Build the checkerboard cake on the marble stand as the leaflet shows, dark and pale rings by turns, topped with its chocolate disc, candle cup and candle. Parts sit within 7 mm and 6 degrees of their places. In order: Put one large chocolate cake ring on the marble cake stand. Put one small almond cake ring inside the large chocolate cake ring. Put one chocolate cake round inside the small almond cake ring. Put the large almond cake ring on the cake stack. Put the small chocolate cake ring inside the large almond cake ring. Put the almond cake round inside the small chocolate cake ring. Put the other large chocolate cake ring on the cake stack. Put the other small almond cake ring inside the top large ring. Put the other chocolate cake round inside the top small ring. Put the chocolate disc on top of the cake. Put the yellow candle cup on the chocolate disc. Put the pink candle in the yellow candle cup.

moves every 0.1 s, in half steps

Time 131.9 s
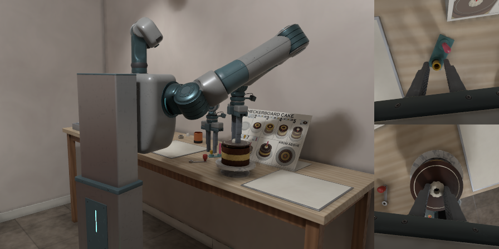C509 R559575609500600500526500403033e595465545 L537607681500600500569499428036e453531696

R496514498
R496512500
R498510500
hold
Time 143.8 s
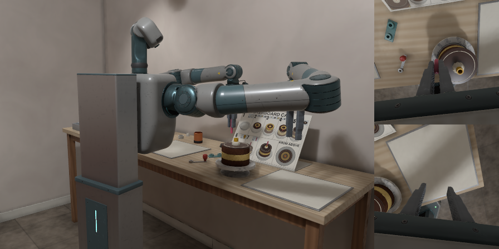C509 R609559559500600500526500403052e597508477 L557560626500600501569500428011e484503673

L511462374
L508484398
L505512430
L501526464
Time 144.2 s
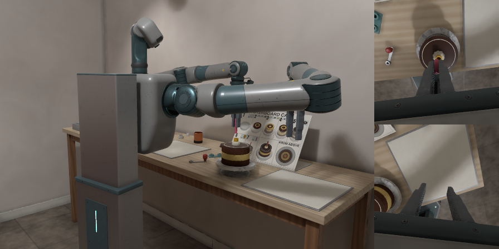C509 R609560559500600500526500403052e597508477 L559558610500600500569500428011e492500662

L498522486
hold
hold
hold
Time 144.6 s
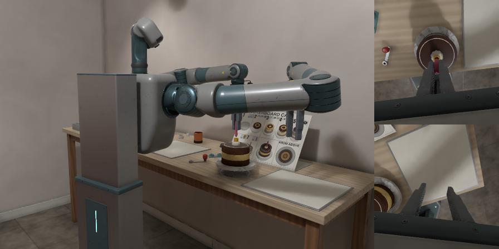C509 R609559559500600500526500403052e597508477 L559560609500600500569500428011e492502662

L500502498
L500508500
L500512500
L498516500
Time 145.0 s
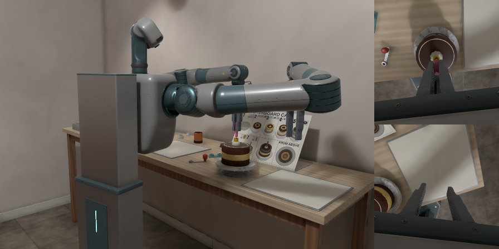C509 R609560559500600500526500403052e597508477 L560562609500600500569500428011e493503662

L496516500
L496518498
L496514498
L498512498
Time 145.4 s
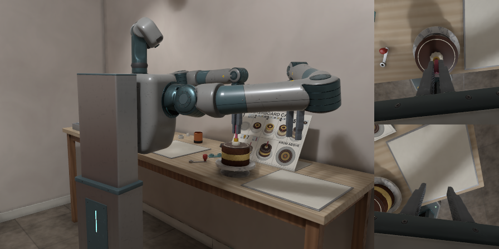C509 R609559559500600500526500403052e597508477 L559565609500600500569500428011e493504662

L498508500
hold
hold
hold
